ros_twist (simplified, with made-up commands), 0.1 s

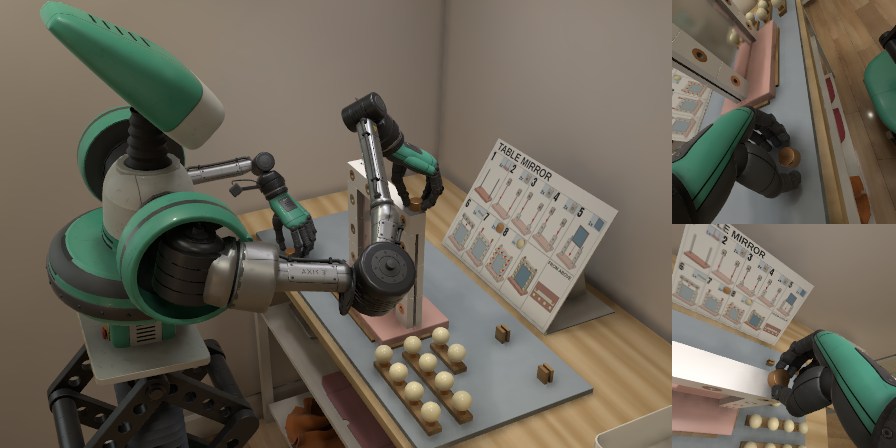R 526 -23 325, -1 1 -100, 97 -24 -1, 18, tips 14 32 123, 22 66 125, 3 64 125, -13 58 121, -27 61 110. L 404 366 32, 0 1 -100, -35 94 0, 42, tips 15 -18 125, 21 -75 125, 4 -76 125, -13 -76 122, -27 -78 109. Base. Camera -148 -1183 1026, 35 80 -49, 91 -41 -2

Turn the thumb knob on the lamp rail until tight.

right_twist: {linear: {x: 0.000, y: 0.000, z: 0.000}, angular: {x: 0.00, y: 0.00, z: 0.00}}
right_gripper: {position: 0.003}
right_thumb: {thumb_x: -0.054, thumb_y: -0.207, thumb_z: 0.203}
right_index: {index_x: -0.006, index_y: 0.164, index_z: 0.102}
right_middle: {middle_x: -0.006, middle_y: 0.071, middle_z: 0.030}
right_ring: {ring_x: 0.000, ring_y: 0.000, ring_z: 0.000}
right_little: {little_x: 0.000, little_y: 0.000, little_z: 0.000}
left_twist: {linear: {x: 0.000, y: 0.000, z: 0.000}, angular: {x: 0.00, y: 0.00, z: 0.00}}
left_gripper: {position: 0.036}
left_thumb: {thumb_x: -0.001, thumb_y: -0.053, thumb_z: 0.000}
left_index: {index_x: 0.000, index_y: 0.051, index_z: 0.002}
left_middle: {middle_x: 0.000, middle_y: 0.040, middle_z: 0.007}
left_ring: {ring_x: 0.000, ring_y: 0.048, ring_z: 0.000}
left_little: {little_x: 0.001, little_y: 0.055, little_z: 0.000}
cmd_vel: {linear: {x: 0.000, y: 0.000}, angular: {z: 0.00}}
